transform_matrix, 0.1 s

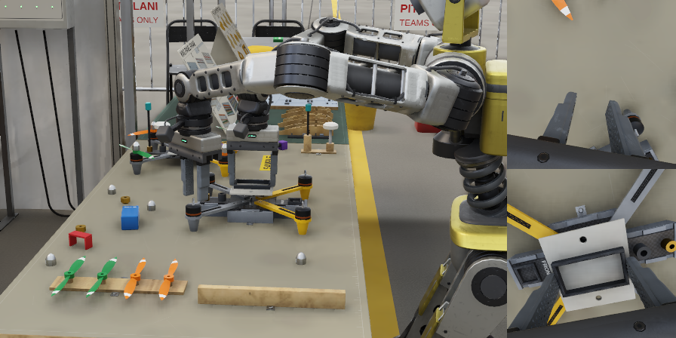R 465 3 80, 1 0 -100, 99 17 1, 79. L 520 240 122, 0 0 -100, 82 -58 0, 36. Base. Camera 32 1699 619, 24 -93 -28, -97 -25 0
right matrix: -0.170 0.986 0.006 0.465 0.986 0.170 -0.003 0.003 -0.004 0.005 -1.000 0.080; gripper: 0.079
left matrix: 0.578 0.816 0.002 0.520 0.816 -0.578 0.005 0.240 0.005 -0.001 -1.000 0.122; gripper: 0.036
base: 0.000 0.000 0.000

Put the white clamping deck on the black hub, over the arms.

right matrix: -0.169 0.986 0.006 0.465 0.986 0.169 -0.003 0.003 -0.004 0.006 -1.000 0.070; gripper: 0.069
left matrix: 0.577 0.816 0.003 0.520 0.816 -0.577 0.005 0.240 0.005 -0.001 -1.000 0.122
